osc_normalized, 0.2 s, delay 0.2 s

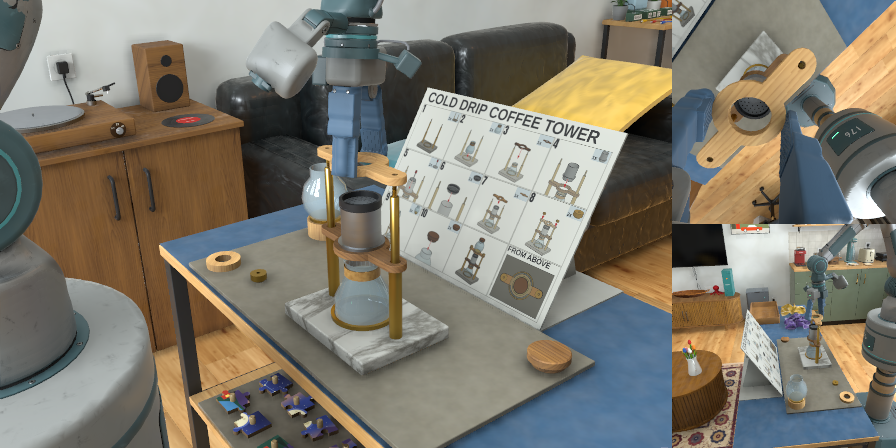R 468 79 266, -13 -8 -99, -84 -53 15, 75. Base. Camera 44 -644 542, 45 80 -39, 86 -50 -4

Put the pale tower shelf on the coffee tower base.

[-0.001, -0.002, -0.056, 0.000, 0.000, 0.000, -0.55, 0.000, 0.000, 0.000]
